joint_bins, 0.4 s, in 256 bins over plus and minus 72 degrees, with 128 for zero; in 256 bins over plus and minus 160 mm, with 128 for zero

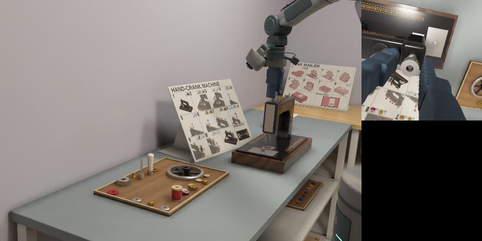R joints 57 25 92 0 63 -28, 335 -472 261, 0 0 -100, 49 87 0, 35. Torso joints 167. Base. Camera 498 1157 521, 10 -97 -23, -99 -11 5

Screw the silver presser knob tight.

130 127 130 128 128 36 98 128 128 128 128
